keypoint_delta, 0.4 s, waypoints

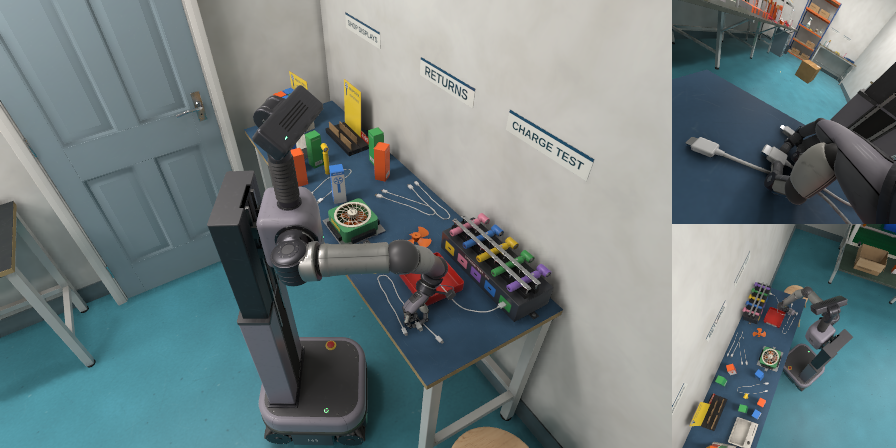R 150 1261 840, 12 93 -34, -94 0 -33, 5, tips 15 25 91, 16 49 92, 5 36 60, -8 34 53. Base. Camera 1260, -6 69 73, 100 9 0

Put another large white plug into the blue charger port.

R506471502495500499505500502t501512495i502488494m500500496r500500497 B500500500
